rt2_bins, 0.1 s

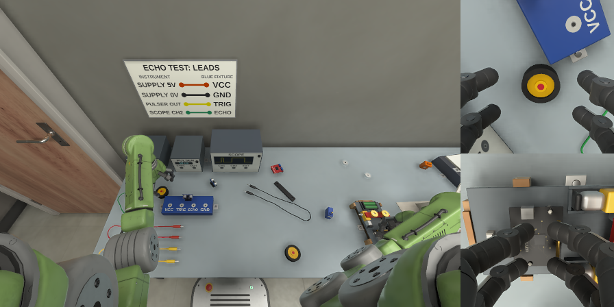R 287 -602 872, 0 0 -100, 100 0 0, 10, tips 19 -9 147, 18 17 148, -18 17 148, -18 -17 148. L 483 296 898, 0 0 -100, -87 50 0, 67, tips 19 42 146, 18 -41 147, -18 -42 147, -18 42 147. Base. Head 0 52. Camera 108 -1 1594, 62 0 -79, 0 -100 0

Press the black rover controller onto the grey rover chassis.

0 128 128 128 128 128 128 254 128 128 128 128 128 128 128 128 128 128 128 128 128 128 128 128 128 128 119 128 128 128 128 128 128 128 128 128 128 128 128 128 128 128 128 128
